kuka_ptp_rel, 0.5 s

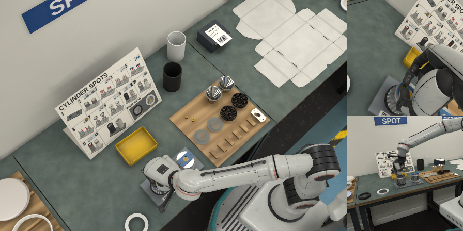R joints -47 4 107 -53 58 56, 508 350 87, 0 1 -100, 100 -8 0, 0, tips 24 52 154, 27 80 156, 9 64 89, -15 61 80, -31 59 72. Torso joints 325. Base. Camera 214 678 1566, 26 -36 -89, -76 -65 4

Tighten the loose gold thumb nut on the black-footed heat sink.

PTP_REL {A1 -4.18, A2 16.49, A3 -21.27, A4 -13.80, A5 44.19, A6 22.23}
